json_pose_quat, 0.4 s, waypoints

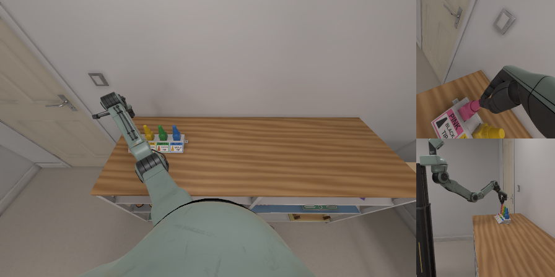R 669 530 173, 1 1 -100, 87 48 1, 0, tips 19 50 149, 22 65 150, 8 52 84, -13 49 75. Base. Head 5 50. Camera 103 4 759, 64 5 -77, 8 -100 0
{"arm": {"position": [0.669, 0.530, 0.173], "rotation": [0.001, 0.508, 0.862, 0.005], "gripper": 0.000, "thumb": [0.019, 0.050, 0.149], "index": [0.022, 0.065, 0.150], "middle": [0.008, 0.052, 0.084], "ring": [-0.013, 0.049, 0.075]}, "base": [0.000, 0.000, 0.000], "head": [0.080, 0.879]}

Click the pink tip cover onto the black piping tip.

{"arm": {"position": [0.669, 0.530, 0.153], "rotation": [0.000, 0.508, 0.861, 0.001], "thumb": [0.020, 0.057, 0.147], "index": [0.023, 0.059, 0.148], "middle": [0.008, 0.053, 0.078], "ring": [-0.013, 0.050, 0.070]}, "head": [0.082, 0.880]}
